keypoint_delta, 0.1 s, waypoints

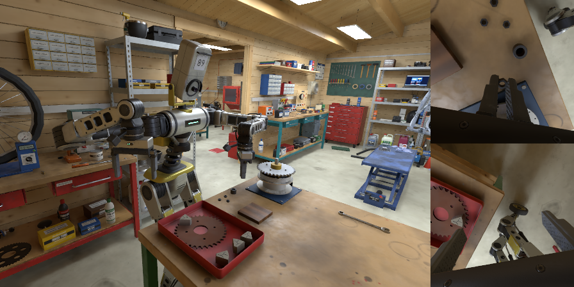R -248 288 674, 0 100 0, -100 0 7, 110. L 136 395 946, 0 100 0, -7 0 100, 12. Base. Camera 500, 1 26 97, 100 -3 0

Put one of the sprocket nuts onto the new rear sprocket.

R501500500499501499499501501 L524476518497500489500500513 B500500500
